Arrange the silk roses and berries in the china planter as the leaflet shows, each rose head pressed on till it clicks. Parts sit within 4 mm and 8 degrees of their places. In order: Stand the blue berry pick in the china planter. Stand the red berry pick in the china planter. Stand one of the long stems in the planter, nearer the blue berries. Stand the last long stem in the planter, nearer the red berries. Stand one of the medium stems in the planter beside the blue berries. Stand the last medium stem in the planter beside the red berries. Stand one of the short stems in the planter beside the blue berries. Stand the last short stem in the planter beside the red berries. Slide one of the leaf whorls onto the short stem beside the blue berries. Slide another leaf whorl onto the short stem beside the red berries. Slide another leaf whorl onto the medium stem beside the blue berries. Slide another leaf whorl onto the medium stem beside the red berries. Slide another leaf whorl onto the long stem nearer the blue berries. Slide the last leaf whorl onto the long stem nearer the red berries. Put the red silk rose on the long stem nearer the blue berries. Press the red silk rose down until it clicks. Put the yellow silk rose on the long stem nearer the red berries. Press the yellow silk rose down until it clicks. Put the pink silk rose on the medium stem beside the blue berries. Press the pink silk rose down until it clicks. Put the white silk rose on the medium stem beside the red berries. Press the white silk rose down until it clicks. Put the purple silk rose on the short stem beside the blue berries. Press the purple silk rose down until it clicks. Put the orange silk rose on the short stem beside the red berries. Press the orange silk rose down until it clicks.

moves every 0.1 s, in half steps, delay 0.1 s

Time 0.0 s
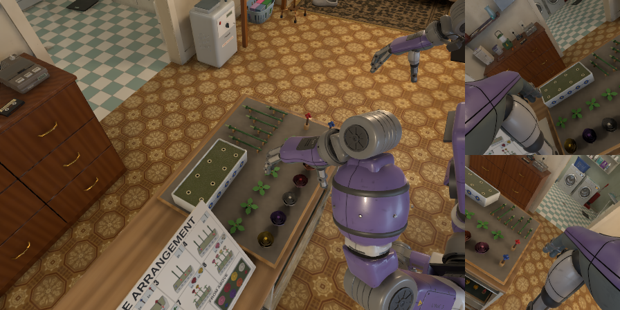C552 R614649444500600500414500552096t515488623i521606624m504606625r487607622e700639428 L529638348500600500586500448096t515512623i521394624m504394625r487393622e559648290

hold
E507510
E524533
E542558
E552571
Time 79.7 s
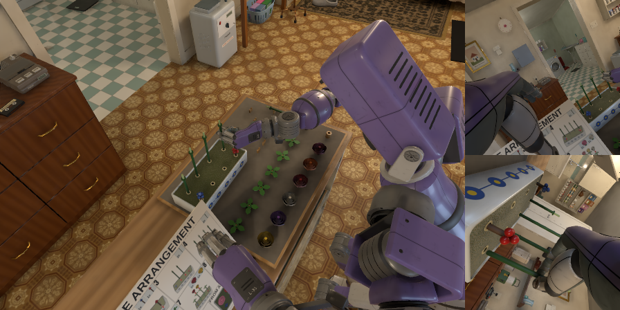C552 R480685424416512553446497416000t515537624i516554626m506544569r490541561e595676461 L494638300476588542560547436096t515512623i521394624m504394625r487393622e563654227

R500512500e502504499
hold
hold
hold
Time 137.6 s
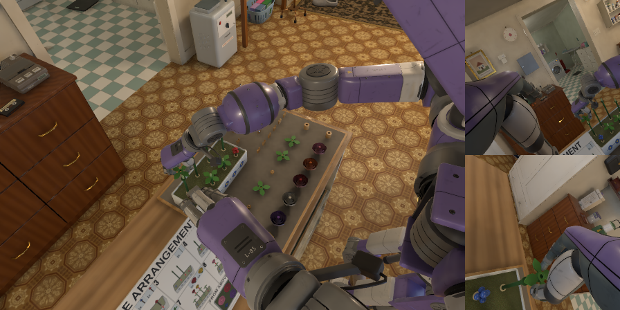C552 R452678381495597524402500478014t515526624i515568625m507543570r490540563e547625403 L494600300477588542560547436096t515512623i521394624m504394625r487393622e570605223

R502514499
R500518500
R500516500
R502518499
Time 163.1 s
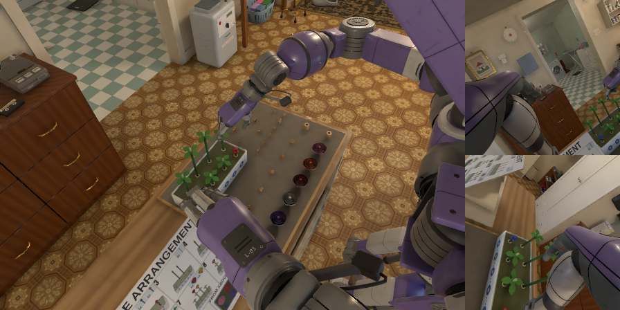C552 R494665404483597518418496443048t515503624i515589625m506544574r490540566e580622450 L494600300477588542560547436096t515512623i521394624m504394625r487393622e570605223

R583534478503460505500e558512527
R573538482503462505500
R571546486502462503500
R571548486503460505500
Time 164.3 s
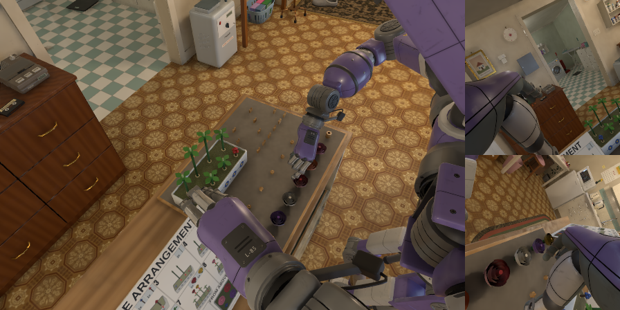C552 R541697393461592502492499400048t515503624i515589625m506544574r490540566e614632461 L494600300477588542560547436096t515512623i521394624m504394625r487393622e570604223

R529562496502484503500
R515554497
R504532499
hold
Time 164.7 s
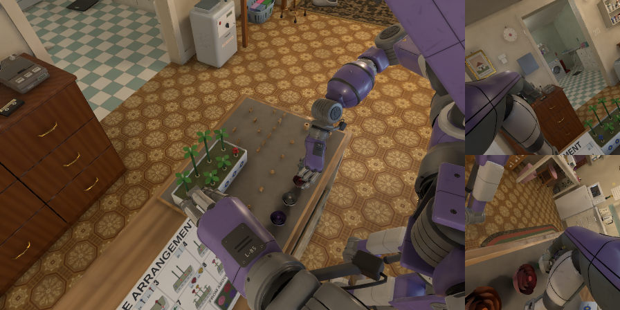C552 R545708393459591500499500400048t515503624i515589625m506544574r490540566e616635460 L494600300477588542560547436096t515512623i521394624m504394625r487393622e570604223

hold
hold
R498514501t500508500i500493500
R498528501502500499500t500513500i500488500
R500530500t500514500i500487500
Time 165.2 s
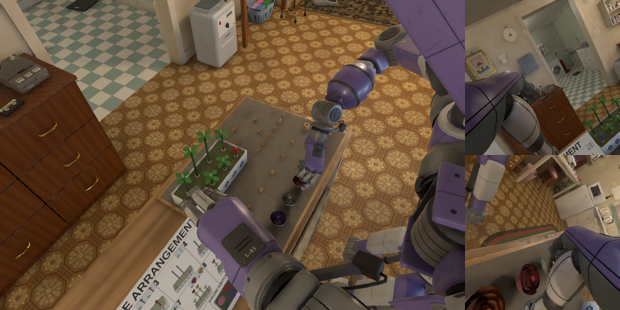C552 R545710393459591500499500400043t515507624i515586625m506544574r490540566e615637459 L494600300477588542560547436096t515512623i521394624m504394625r487393622e570604223

R500524500t500512500i500488500
Rt500509500i500490500
R500504500t500504500i500499500
Rt501498500i500499500m500500499
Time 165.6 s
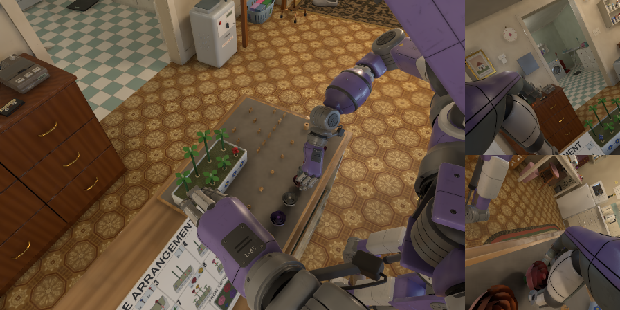C552 R545714393460592501499500400026t515518624i515575626m506544574r490540566e614639458 L494600300477588542560547436096t515512623i521394624m504394625r487393622e570604223

Rm500500498r500500499
Rt501500500i500496500r500500498
Rt500502500m500500498
hold
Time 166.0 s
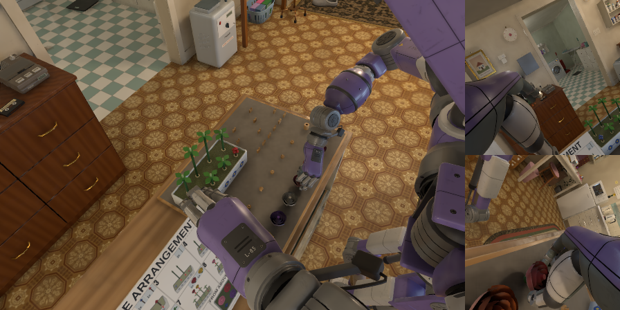C552 R545714393460592501499500400027t515517624i515574626m507544572r490540564e614639458 L494600300477588542560547436096t515512623i521394624m504394625r487393622e570604223

R500496500i500497500
R500482500t500502500
R498462501i500497499
R487438502500502500500
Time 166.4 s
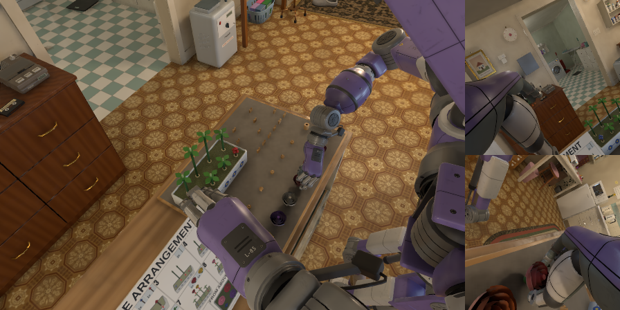C552 R545713393460592501499500400026t515517625i515573626m507544571r490540564e615638459 L494600300477588542560547436096t515512623i521394624m504394625r487393622e570604223

R471422501500506500500
R446420499500516500500e469470505
R423430498499524498500e450478499
R410436500499528498500e442486494
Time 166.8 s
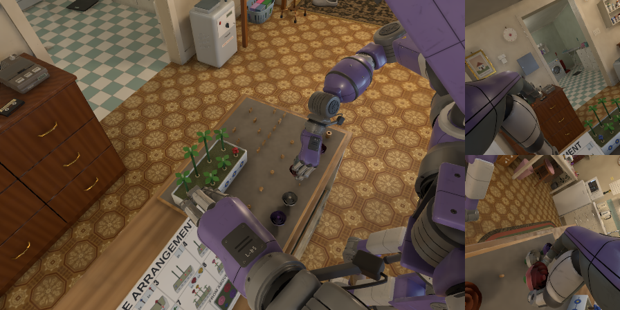C552 R537696393460591504491500400026t515517625i515572625m507544571r490540564e609632460 L494600300476588542560547436096t515512623i521394624m504394625r487393622e570604223

R410438500500528500500e439486490
R410438500501528502500e436482486
R408436502501528502500
R407438500500528500500
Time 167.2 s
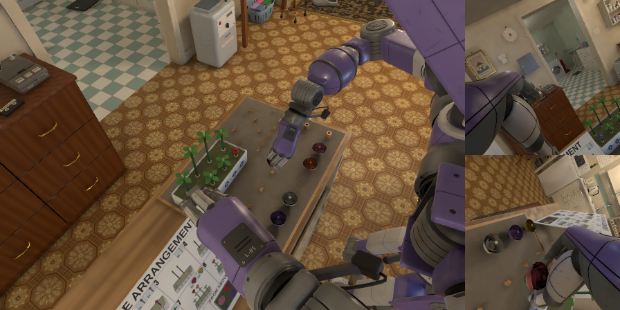C552 R517683393462592512471500404026t515517625i515572625m507544571r490540564e595628457 L494600300477588542560547436096t515512623i521394624m504394625r487393622e570604223

R408438499498528501500
R410438500498526501500
R408438502501526502500
R408442502501528502500e432466463
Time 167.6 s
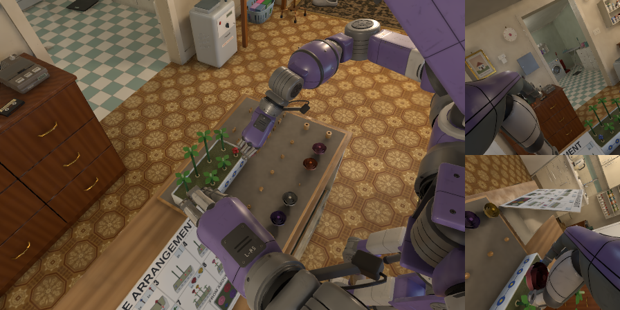C552 R500671394465592518454499411026t515517625i515572625m507544571r490540564e585625453 L494600300477588542560547436096t515512623i521394624m504394625r487393622e570604223

R404444502500528500500e432464455
R400454505500528500500t500503499e432470445
R397462507501528502500e430474437
R397474507501526502500
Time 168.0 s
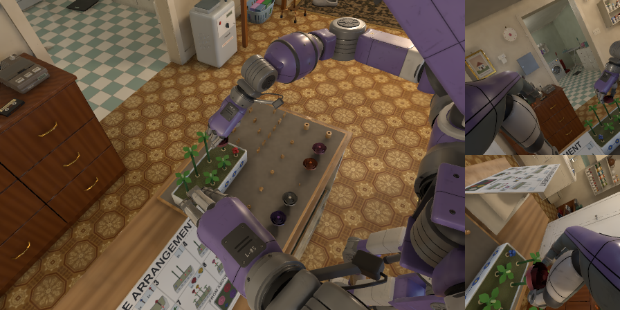C552 R477658395470592525435500424025t515518624i515572625m507544571r490540564e566617439 L494600300476588542560547436096t515512623i521394624m504394625r487393622e570604223

R407486507501524502500
R429502507501518502500
R455518505502512503500
R479522505
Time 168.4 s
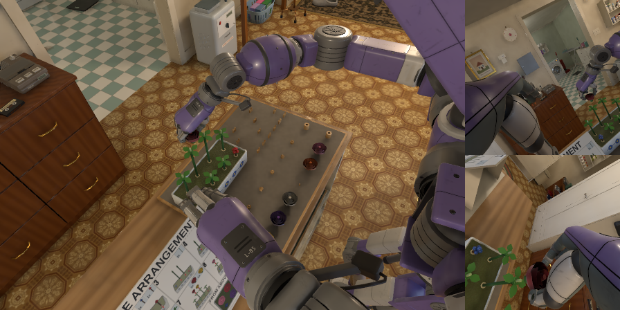C552 R460656396475592529424500435025t515518624i515572625m507544571r490540564e556616427 L494600300477588542560547436096t515512623i521394624m504394625r487393622e570604223

R492520503
R498514501
R500510500
R502506499
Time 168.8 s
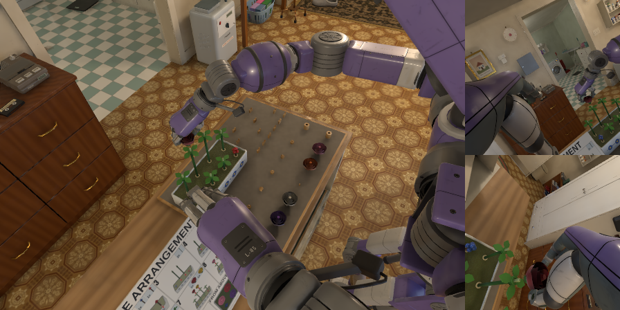C552 R458660397474592531423500436025t515518624i515572625m507544571r490540564e556617426 L494600300477588542560547436096t515512623i521394624m504394625r487393622e570604223

hold
R500500500
hold
R500500500
R500508500502500499500
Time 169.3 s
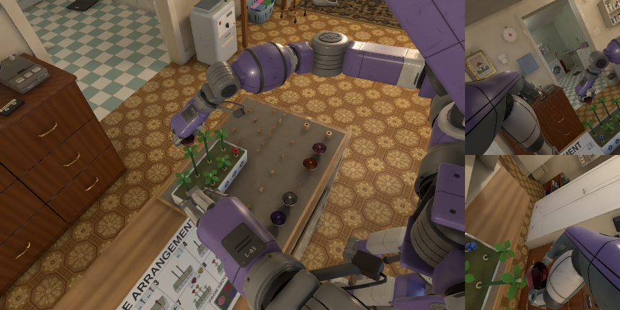C552 R458660397474592531423500436025t515518624i515572625m507544571r490540564e556618426 L494600300477588542560547436096t515512623i521394624m504394625r487393622e570604223

R501514502503500498500
R501518502
R500516500
R500516500
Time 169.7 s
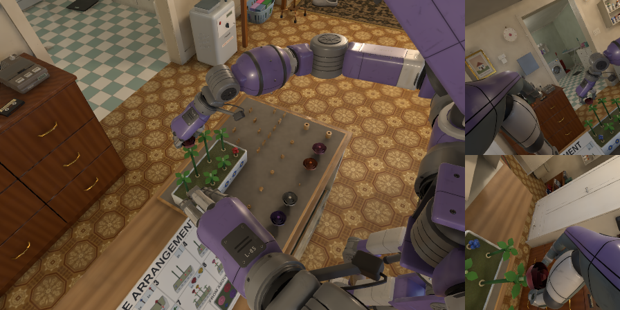C552 R458663397475591532423501436025t515518624i515572625m507544571r490540564e556618426 L494600300477588542560547436096t515512623i521394624m504394625r487393622e570604223

R500514500
Rt499501500
R500502500
hold
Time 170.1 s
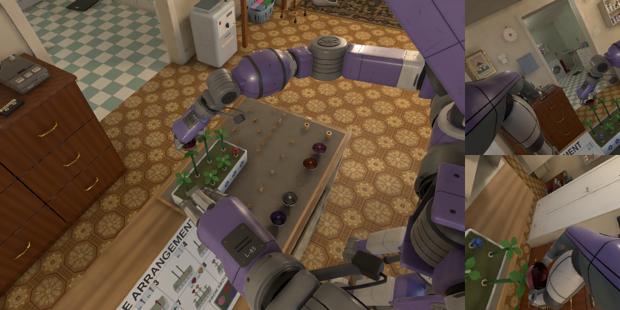C552 R458666397475591532423501436025t515518624i515572625m507544571r490540564e556620426 L494600300477588542560547436096t515512623i521394624m504394625r487393622e570605223

hold
Rt500501500i500499500
R500498500t501500500i500501500
Rt500499500
Rt500498500i500502500
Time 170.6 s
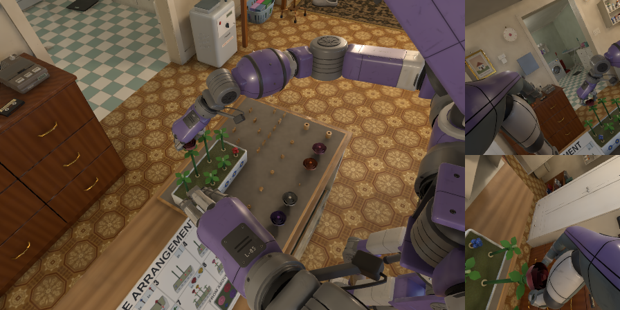C552 R458665397475591532423501436026t515518624i515573625m507544571r490540564e556620426 L494600300477588542560547436096t515512623i521394624m504394625r487393622e570604223

Rt500497500i500502500
R500496500t500497500i500503500
R501482502t500498500i500504500m500500501
R508468504t500499500m500500502r500500501
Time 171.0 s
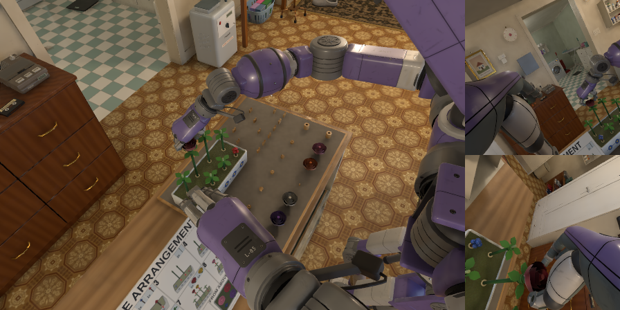C552 R458665397475591532423501436030t515515624i515576625m507544571r490540564e556620426 L494600300477588542560547436096t515512623i521394624m504394625r487393622e570605223

R524468517r500500502e516478530
R537480528m500500502
R530498525499500498500i500501500
R516514513
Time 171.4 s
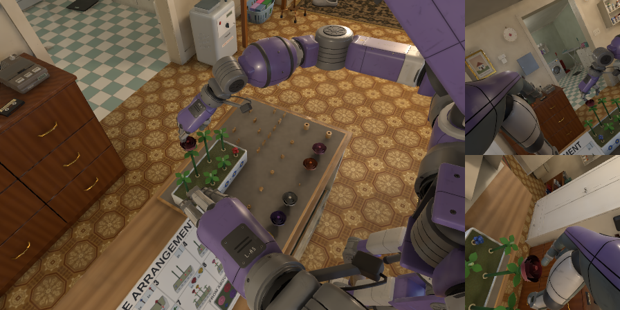C552 R464659401475591532423501436031t515514624i515578625m507544574r490540565e560616431 L494600300477588542560547436096t515512623i521394624m504394625r487393622e570604223

R506518505
R504514502
R504516502
R502520503
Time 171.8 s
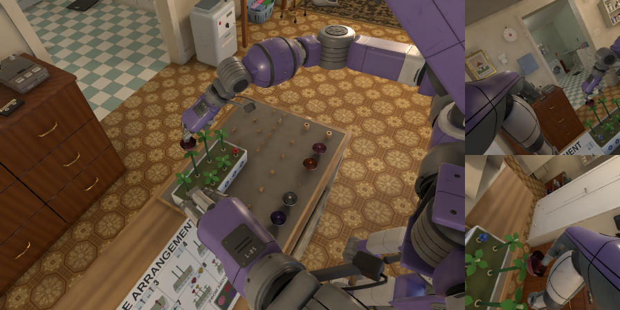C552 R465661402475592531423501436032t515514624i514579625m507544574r490540566e562618434 L494600300477588542560547436096t515512623i521394624m504394625r487393622e570604223

R501524504i502499501
R502528506
R503528505i503498501
hold
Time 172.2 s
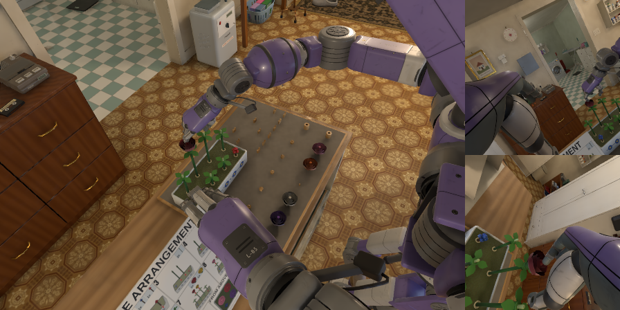C552 R465662402473591530423499436033t515514624i513582625m507544574r490540566e562619435 L494600300477588542560547436096t515512623i521394624m504394625r487393622e570604223

R500518503i504495501
R498512501
R498506501i504494501
R498502501i504495500
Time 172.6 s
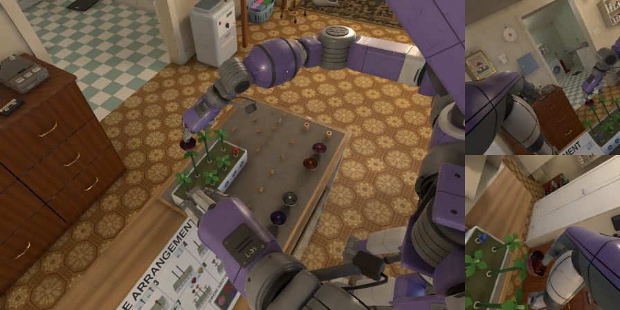C552 R465661402474591531423499436032t515514624i515578626m507544574r490540566e562618435 L494600300477588542560547436096t515512623i521394624m504394625r487393622e570605223

R499500498i503497500
R499500498
R499496498i501501500
R498492501
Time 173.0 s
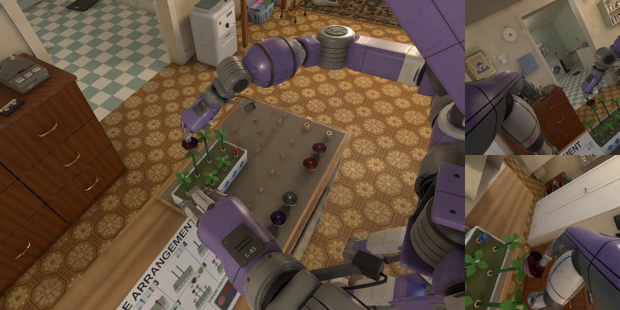C552 R465661402475592531423501436030t515514624i517575626m507544574r490540566e562618434 L494600300477588542560547436096t515512623i521394624m504394625r487393622e570605223

R500484500i499502500
R500480500i497502500
R500486500i497502500
hold
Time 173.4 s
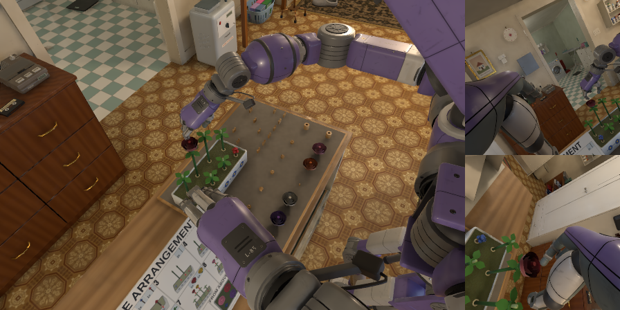C552 R465657402475592532423501436031t515514624i515578626m507544574r490540566e561616434 L494600300477588542560547436096t515512623i521394624m504394625r487393622e570604223

R500500500
hold
R502502499
R503512498
R506524498
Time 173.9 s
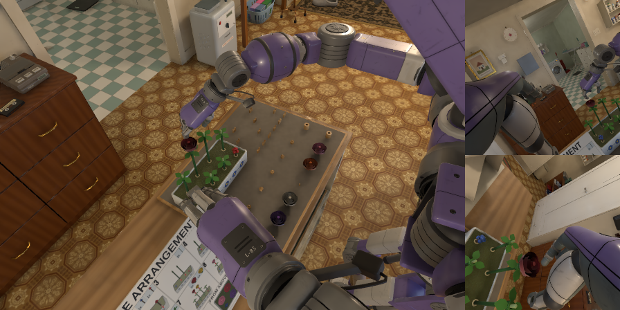C552 R465657402475592532423501436032t515514624i515578626m507544574r490540566e561616434 L494600300477588542560547436096t515512623i521394624m504394625r487393622e570604223

R504524499
R500516500
hold
hold
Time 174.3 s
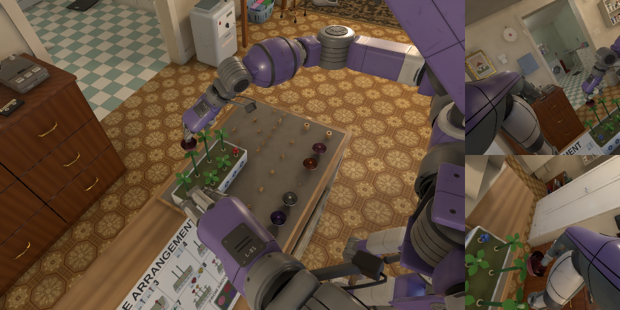C552 R466661401475592532423501436032t515514624i514578625m507544574r490540566e562618434 L494600300477588542560547436096t515512623i521394624m504394625r487393622e570604223

R497504502
R494504502
Ri501501500
hold
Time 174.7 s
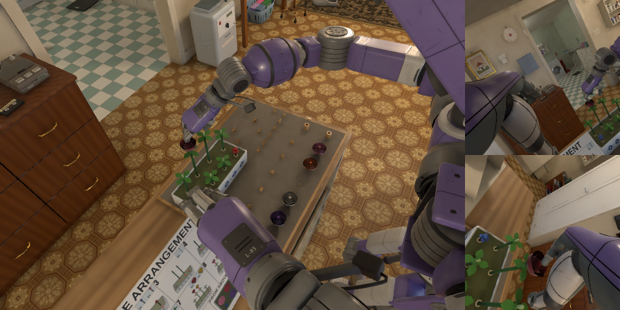C552 R465661401475592531423501436032t515514624i514578625m507544574r490540566e561618433 L494600300477588542560547436096t515512623i521394624m504394625r487393622e570604223

R501500502
R501496502i501500500
R500484500
R500476500e497480500
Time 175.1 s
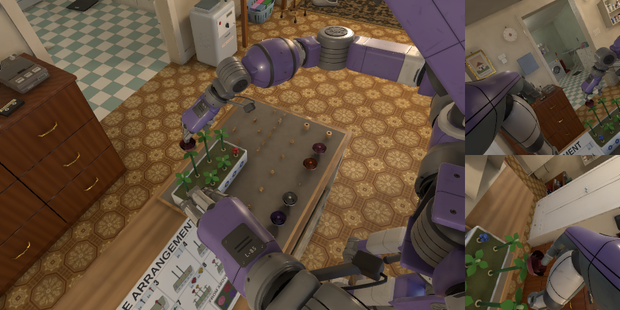C552 R465661401475592531423501436032t515514624i515579625m507544574r490540566e561618434 L494600300477588542560547436096t515512623i521394624m504394625r487393622e570604223

R500482500
Ri499500500
hold
hold
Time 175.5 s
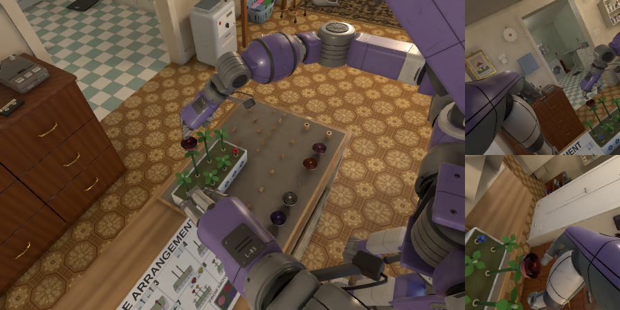C552 R465658401476592532423502436032t515514624i515579625m507544574r490540566e561615434 L494600300477588542560547436096t515512623i521394624m504394625r487393622e570604223

hold
hold
hold
R516488481500502500500t500495500i500506500
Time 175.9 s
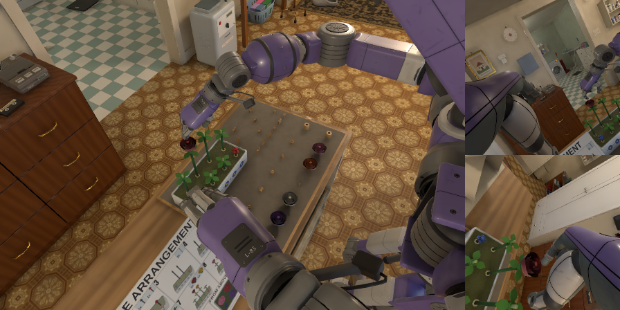C552 R465658401476592532423502436032t515514624i515579625m507544574r490540566e561615434 L494600300477588542560547436096t515512623i521394624m504394625r487393622e570604223

R534478461500504500500t500489500i500511500
R553480440500506500500
R564494428499508498500
R569508421499508498500
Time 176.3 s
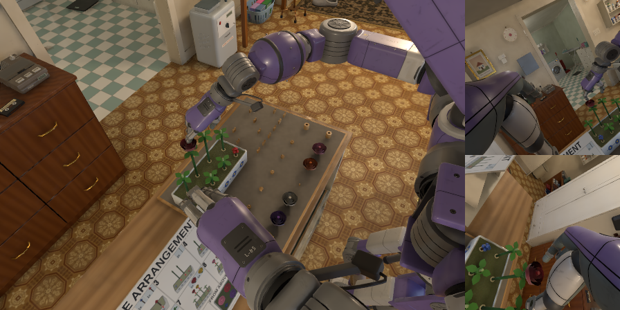C552 R471654394476592532421501438045t514506624i515588625m507544574r490540566e563614435 L494600300477588542560547436096t515512623i521394624m504394625r487393622e570604223

R568520420497508500500e498504497
R563536423497508500500e490512490
R558548427499508498500
R555562429499508498500
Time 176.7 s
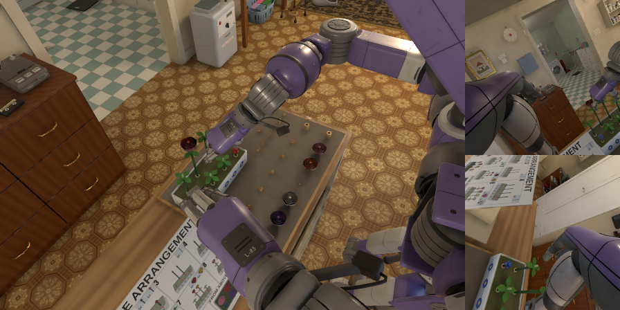C552 R487660376478592532417500444048t515503624i515590625m507544574r490540566e561617434 L494600300477588542560547436096t515512623i521394624m504394625r487393622e570605223

R549564434500508500500
R546572438499508498500
R546576438499508498500
R545576439500508500500e486550456
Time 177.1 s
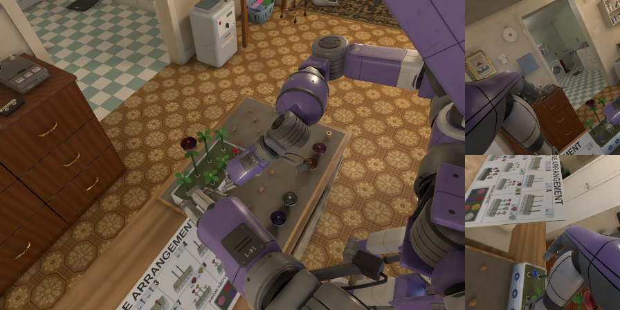C552 R498674362481592533414500449048t515503624i515590625m507544574r490540566e558627427 L494600300477588542560547436096t515512623i521394624m504394625r487393622e570605223

R544580437500508500500e487550450
R543576440498508501500
R543578440497508500500
R537578449499506498500
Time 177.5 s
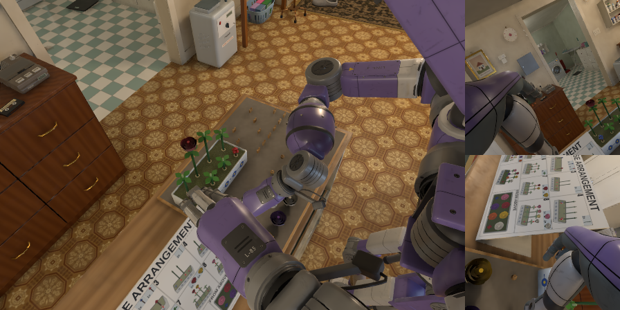C552 R506688351482592534411500454048t515503624i515590625m507544574r490540566e556635419 L494600300477588542560547436096t515512623i521394624m504394625r487393622e570604223

R528576463500504500500e504546460
R517570478
R506552491
R503532498
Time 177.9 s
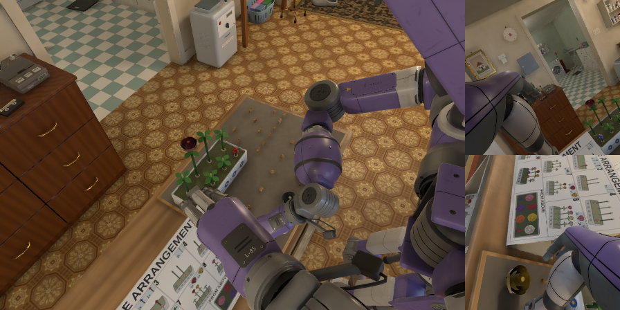C552 R512706342484593534410500457048t515503624i515590625m507544574r490540566e557647409 L494600300477588542560547436096t515512623i521394624m504394625r487393622e570605223

hold
hold
R500500500
R500502500t500505500i500497500
R500514500t500511500i500492500e510518497
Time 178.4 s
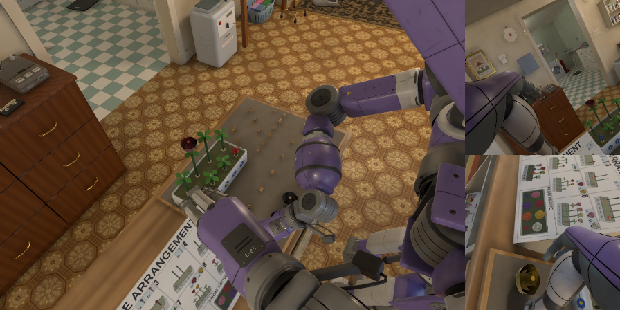C552 R512708342483593534410500456048t515503624i515590625m507544574r490540566e558648409 L494600300477588542560547436096t515512623i521394624m504394625r487393622e570605223

R500528500t500514500i500488500e519534496
R500530500t500513500i500488500e517530496
R500522500t500510500i500488500
R500512500t500508500i500493500
